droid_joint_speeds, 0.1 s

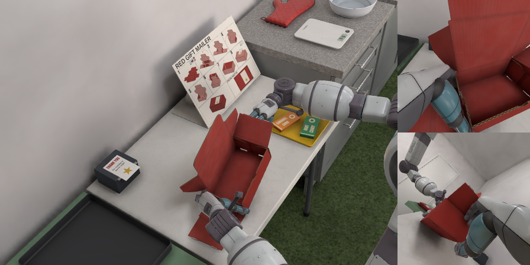R joints 34 24 -18 73 120 -76 -102, 663 -106 117, 18 79 -59, -6 60 79, 67, tips 21 17 153, 23 111 153, 5 97 155. L joints 17 31 -20 100 56 -42 31, 615 127 35, -1 -73 -69, -100 -4 6, 119, tips 18 23 147, 23 -133 150, 4 -126 153. Torso joints 539. Base. Camera 22 942 1338, 46 -55 -69, -81 -58 -8

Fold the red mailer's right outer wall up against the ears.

[-0.08, -0.33, 0.96, -0.96, 1.57, -1.04, -0.76, 0.48, 0.001, -0.047, 0.000, -0.018, -0.026, -0.003, -0.003, 0.022, 0.007, -0.10, 0.13, 0.21, -0.14, 0.43, -0.01, 0.09, 0.02, 0.000, 0.000, 0.000, 0.000, 0.000, 0.000, 0.003, -0.011, -0.011, -0.001, 0.000, 0.000, 0.00]
